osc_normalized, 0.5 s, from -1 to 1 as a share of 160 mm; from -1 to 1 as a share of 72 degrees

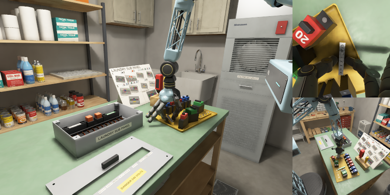R 565 -191 31, -5 -5 -100, 75 66 -7, 19, tips 0 -22 176, 30 123 159, 0 20 178, -30 123 159. Camera 252 626 424, 47 -82 -31, -86 -50 1

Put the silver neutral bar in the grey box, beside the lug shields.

[0.000, 0.000, 0.000, 0.000, 0.000, 0.000, 1.00, 0.000, 0.040, 0.000, 0.000, -0.006, 0.002, 0.000, -0.033, -0.003, 0.000, 0.000, 0.000]
